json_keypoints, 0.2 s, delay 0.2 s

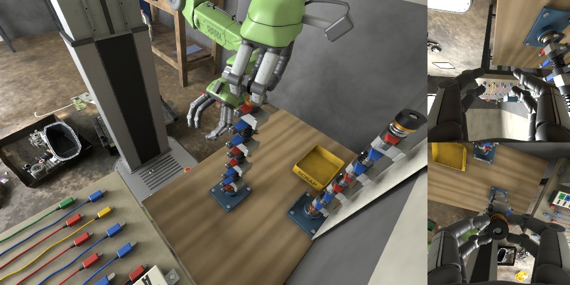R 550 9 1089, 0 -1 -100, 27 -96 1, 25, tips 18 -21 130, 18 20 131, -18 20 131, -18 -20 131. L 412 13 890, 6 -67 -74, 100 9 0, 50, tips 19 33 147, 18 -33 147, -18 -33 147, -18 33 147. Base. Camera 708 -250 1285, -46 48 -75, 68 74 5
{"right": {"points": [550.1, 9.5, 1209.4, 543.7, 30.5, 1089.3, 555.9, -12.9, 1089.6], "thumb": [18.1, -20.8, 130.3], "index": [18.4, 20.3, 130.9], "middle": [-18.4, 20.0, 130.6], "ring": [-18.4, -20.3, 130.8]}, "left": {"points": [404.1, 92.8, 979.3, 446.4, 15.8, 890.4, 376.9, 9.3, 890.4], "thumb": [18.9, 33.0, 146.9], "index": [18.4, -32.8, 146.6], "middle": [-18.4, -32.9, 146.7], "ring": [-18.4, 32.7, 146.8]}, "base": [0.0, 0.0, 0.000]}

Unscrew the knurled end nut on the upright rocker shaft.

{"right": {"points": [549.3, 9.6, 1209.8, 542.4, 22.9, 1089.7, 557.6, -5.2, 1090.0], "thumb": [18.0, -14.8, 130.3], "index": [18.4, 13.6, 130.9], "middle": [-18.4, 13.3, 130.6], "ring": [-18.4, -13.5, 130.9]}, "left": {"points": [404.1, 92.8, 979.3, 446.3, 15.7, 890.4, 377.0, 9.3, 890.4], "thumb": [18.9, 33.1, 146.9], "index": [18.4, -32.6, 146.7], "middle": [-18.4, -33.1, 147.0], "ring": [-18.4, 32.9, 146.9]}}
